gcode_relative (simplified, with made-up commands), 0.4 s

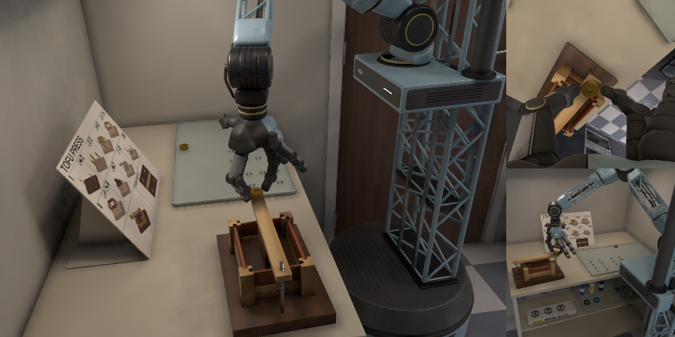R 612 427 163, 0 0 -100, -83 -55 0, 36, tips 0 -31 176, 30 125 157, 0 29 178, -30 124 157. Camera 752 1290 687, -13 -87 -48, -98 18 -4

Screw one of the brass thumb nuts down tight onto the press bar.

G91 G1 X0.7 Y0.5 Z-0.1 A0.0 B0.0 C-1.0 S12.4
M100 (thumb) 0.0 8.9 -3.5
M100 (index) 0.0 -6.3 5.5
M100 (middle) 0.0 -15.3 -5.6
M100 (ring) 0.0 -7.2 6.2
